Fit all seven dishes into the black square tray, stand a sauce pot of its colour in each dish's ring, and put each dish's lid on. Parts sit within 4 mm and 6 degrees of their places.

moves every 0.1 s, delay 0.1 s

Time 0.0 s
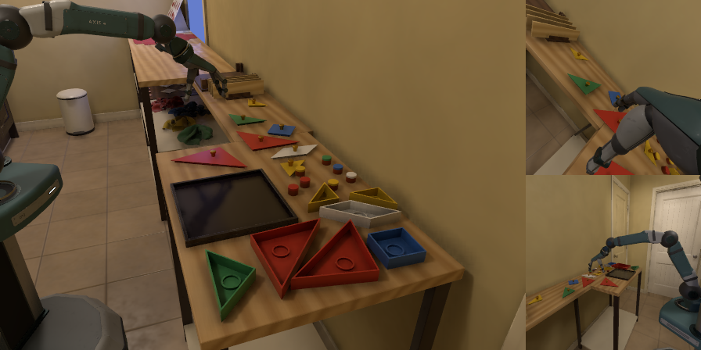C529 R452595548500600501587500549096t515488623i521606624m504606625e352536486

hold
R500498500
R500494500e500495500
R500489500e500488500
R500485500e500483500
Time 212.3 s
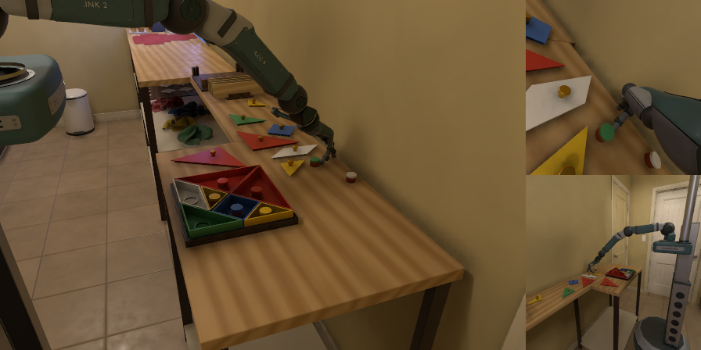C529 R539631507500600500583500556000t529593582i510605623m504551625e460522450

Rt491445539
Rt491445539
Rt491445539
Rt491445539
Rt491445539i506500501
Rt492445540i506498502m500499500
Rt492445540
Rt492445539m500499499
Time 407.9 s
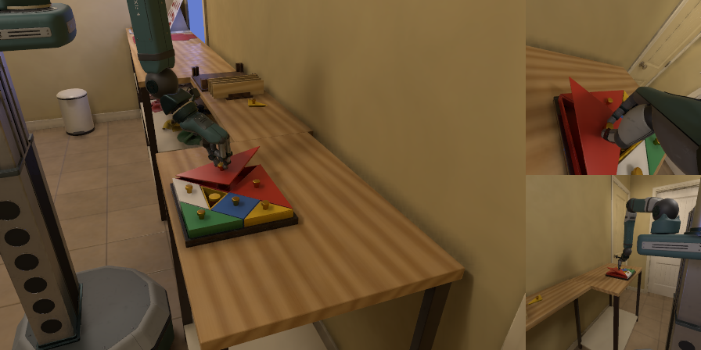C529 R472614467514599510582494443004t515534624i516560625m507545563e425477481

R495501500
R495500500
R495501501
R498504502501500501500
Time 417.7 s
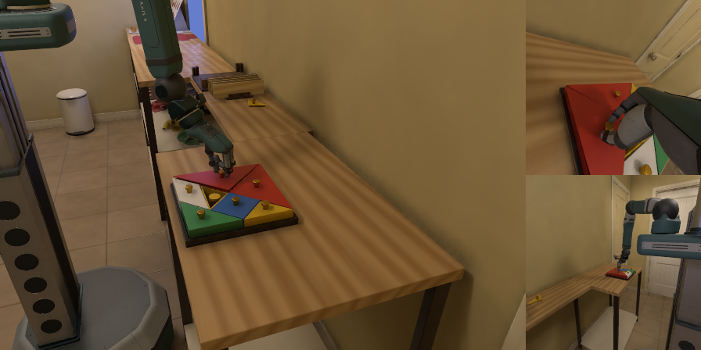C529 R472619468504599514583505444007t516532624i516562625m507544574e426481481

Rt499504500i499501500
Rt500502499i500497499
Rt501507497i501491497m500500497
Rt501512496i502486496
Rt501513496i502487496m500500497
Rm500500497
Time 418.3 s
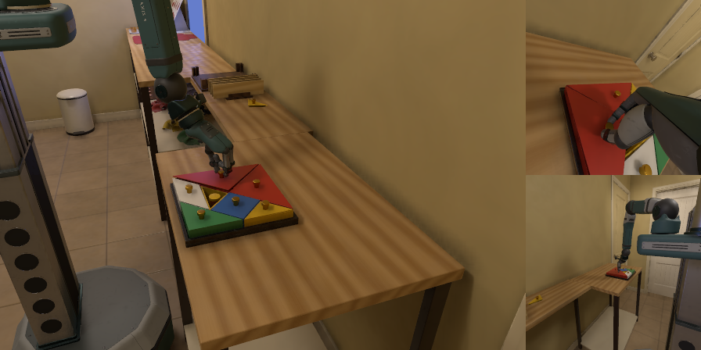C529 R472620468504599514583505444004t515533624i516560625m507544572e426481481

Rt501513496m500500497
Ri502488496m500500497
Rm500500497
R500495500
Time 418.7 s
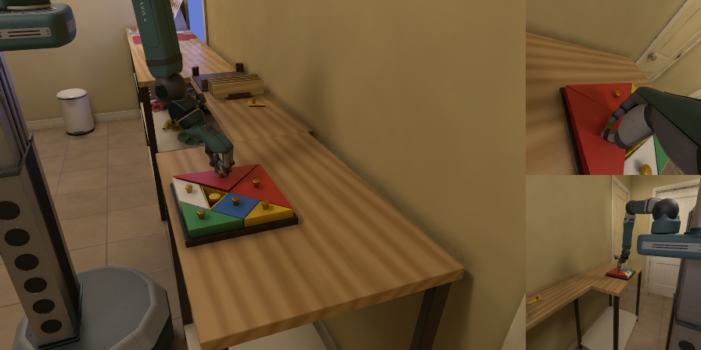C529 R472619468504599514583505444004t516533624i516560625m507544568e426481481

R500487500m500500497
R499481501499500497500
R498478503497500493500m500500497
R498480504497500490500
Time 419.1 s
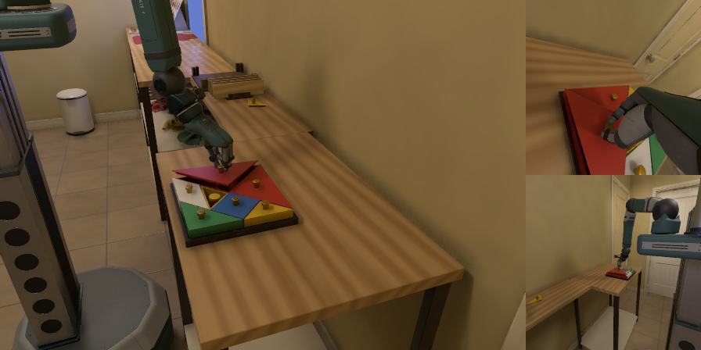C529 R472613468507599513583501444004t515533624i516560625m507544565e424475482

R499484504497501490500
R499490503498500493500m500501499
R500496502499500497500
R500499501
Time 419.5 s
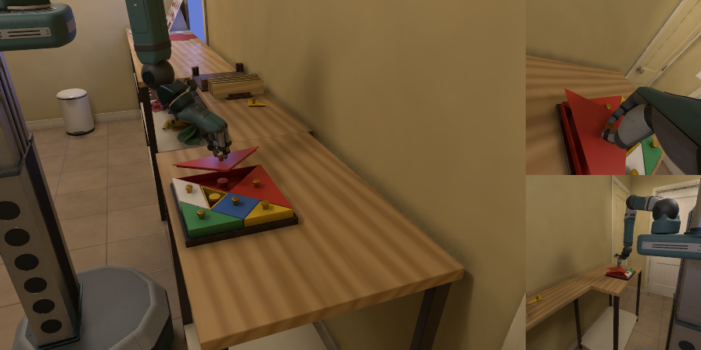C529 R472607469519598509582489443004t515533624i516560625m507545563e424472483

hold
hold
hold
hold
hold
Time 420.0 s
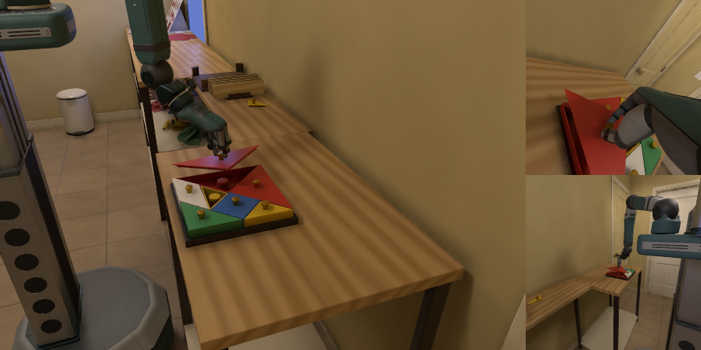C529 R472607470519598509582489443004t515533624i516560625m507545563e424472483

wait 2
R500501500500500499500
R501503499
R502505499500501499500
R502506499
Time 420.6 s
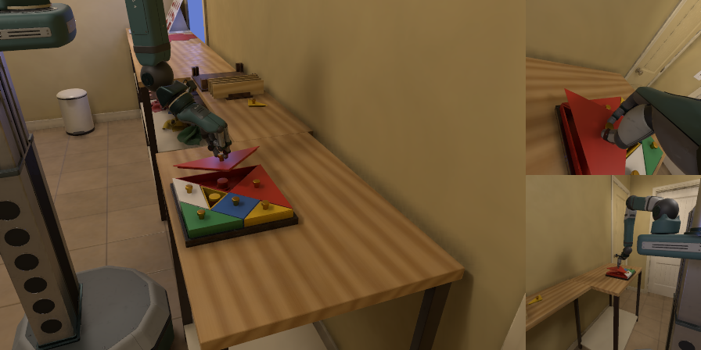C529 R472608469520598509581488443004t515533624i516560625m507545563e424473483

R501509499500501499500
R501510499
R500510499
R500509500
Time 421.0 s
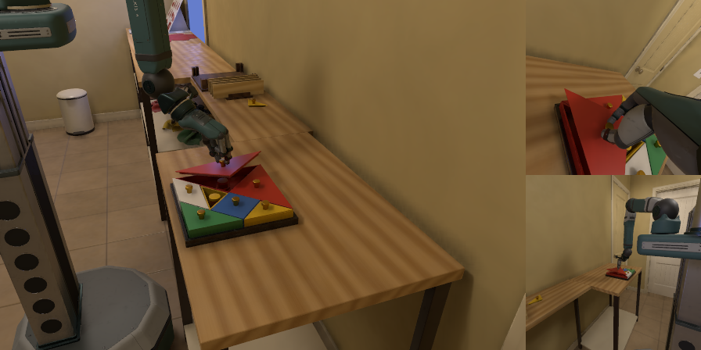C529 R473613469521597509581488442004t515533624i516560625m507545563e426478482

R500507500
R500505500
R500503500
R499503500
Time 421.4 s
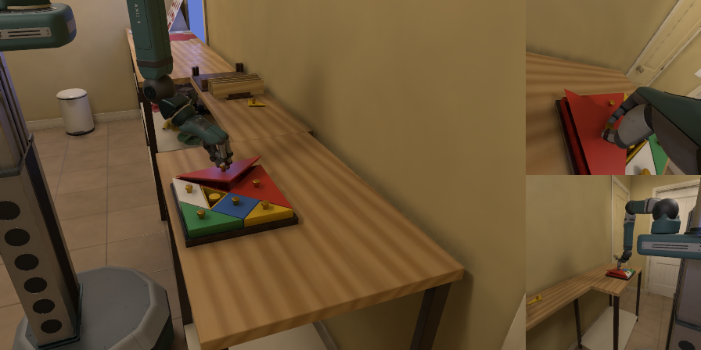C529 R473615469521597509581488442004t515533624i516560625m507545563e426481482

R497502501
R495500501
R494500500500501500500
R495501500
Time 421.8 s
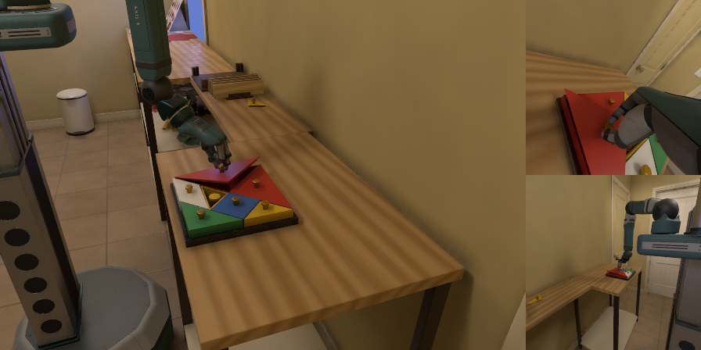C529 R471616469522597509580487442004t515533624i516560625m507545563e426481481

R498503500502500503500
R501506499503500506500
R502507498503500507500
R502506498503500507500
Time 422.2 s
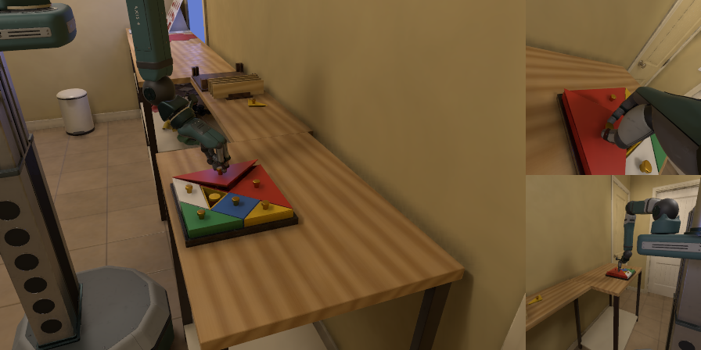C529 R471618469516598512581494441004t515533624i516560625m507545563e426481481

R503505499503500507500
R503504499503500507500
R503502499
R503500499
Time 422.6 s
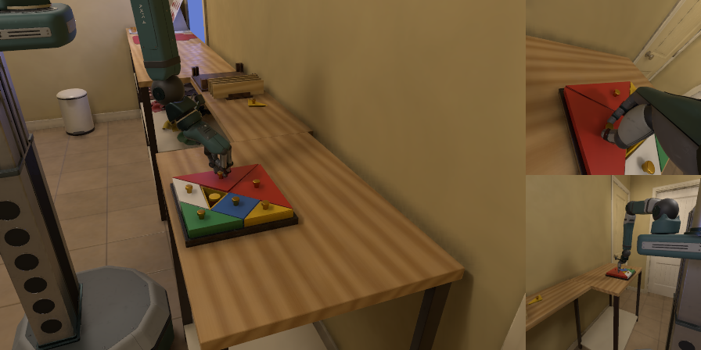C529 R472620468506599516581504441004t515533624i516560625m507545563e426482481

R501500499
Rt503513496
R500501499
hold
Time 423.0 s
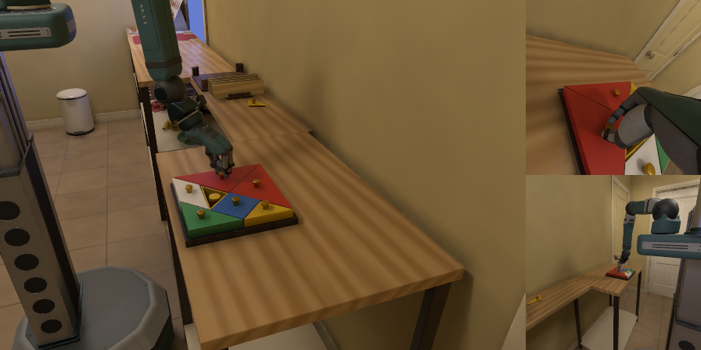C529 R472621468506599516581504441004t516533624i516560625m507545563e426482481

R500501500
hold
R500501500
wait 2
Rt501507498i501494498
Rt501500500i500499500
Rt500498500i500502500
Rt500496500i500504500
Rt500494500i500507500m500500502
R500501500t499494500i499507500m500501504
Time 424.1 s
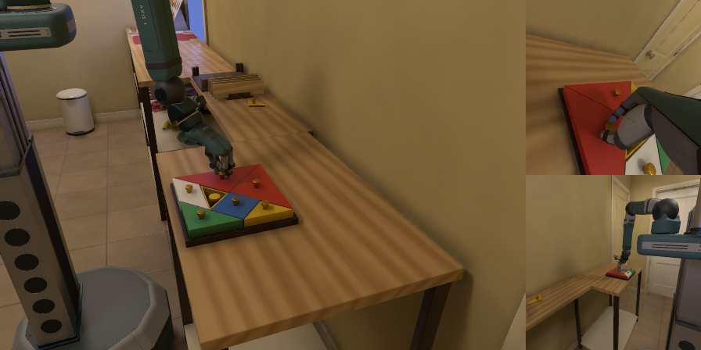C529 R472621468506599516581504441009t516530624i516563625m507545563e426482481

Rt499496500i499504500m500499506
Rm499500506
hold
Rm500500502
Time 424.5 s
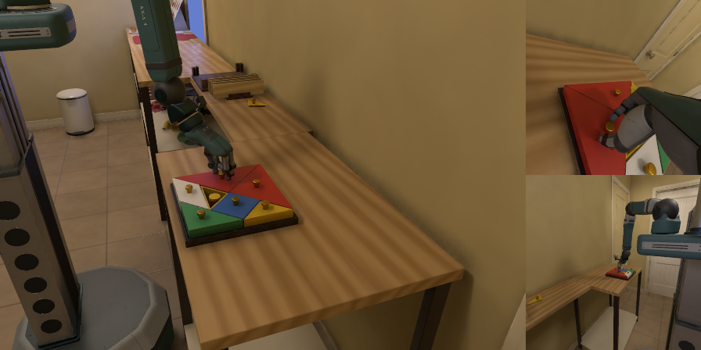C529 R472621468506599516581504441016t515525624i515569625m506545570e427482481

Rm500500502
Rm500500502
Rm500500502
R500493500
R500481500m500500501
R501476510499497501500m500499501
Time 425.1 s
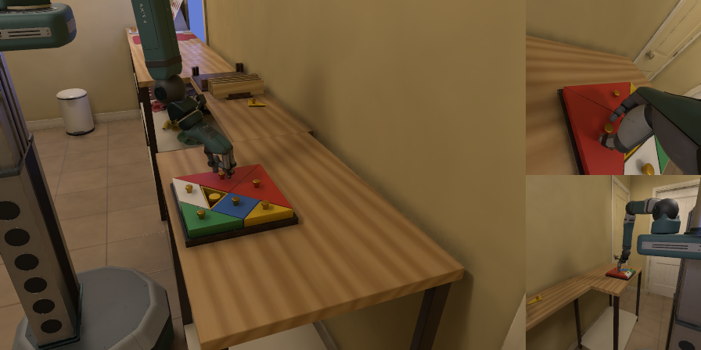C529 R472619468506599516581504441017t515525624i515569625m506544573e426481481

R502480527498491501500
R504487543496485501500m500499501
R506493555495480501500
R507497562495478501500
